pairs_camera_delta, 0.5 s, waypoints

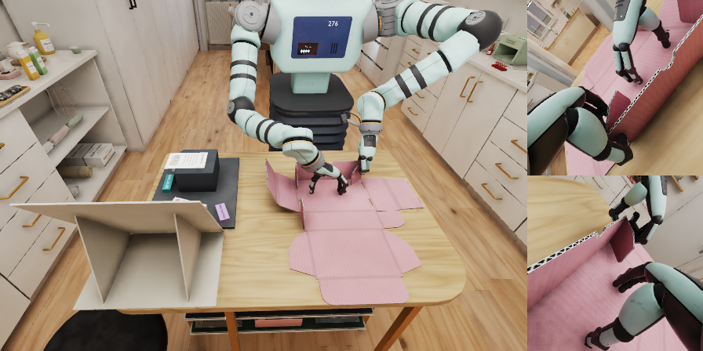R 186 44 810, 2 78 62, 100 -3 1, 70, tips 13 -3 104, 18 80 105, 4 81 105. L 299 -16 845, 0 77 64, 11 -63 77, 9, tips 13 -23 93, 15 -54 91, 5 -37 59. Base. Camera 565, 0 -77 -64

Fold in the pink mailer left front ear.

R: position x=-1 y=+10 z=+9 rotation rx=+0.7 ry=-0.8 rz=+0.7 grip=-15 thumb thumb_x=-2 thumb_y=+10 thumb_z=+2 index index_x=+0 index_y=+1 index_z=+0 middle middle_x=+0 middle_y=+1 middle_z=+2 | L: position x=-15 y=+1 z=-1 rotation rx=+0.0 ry=+0.1 rz=+0.1 grip=-4 thumb thumb_x=+0 thumb_y=-3 thumb_z=-1 index index_x=+0 index_y=+2 index_z=-1 middle middle_x=+0 middle_y=+0 middle_z=+0 | base forward=+0 left=+0 turn_left=+0.0
